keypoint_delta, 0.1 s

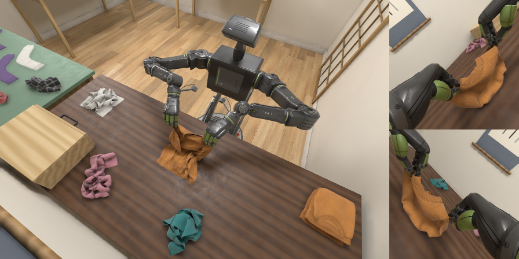R -66 728 520, -2 93 -37, -6 -37 -93, 0, tips 15 41 124, 22 51 126, 5 42 123, -13 47 121, -27 49 109. L 97 727 430, -30 93 -22, 76 37 54, 0, tips 16 -40 125, 22 -53 126, 3 -48 126, -12 -47 122, -28 -49 109. Base. Camera 886, 4 83 56, 100 -5 0

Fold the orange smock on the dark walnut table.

R501499502500501504500498495t506540475i497474487m500493496r500500500l500500500 L501499502500500500500500500t505458475i496527486m503513492r500500500l500500500 B451500500
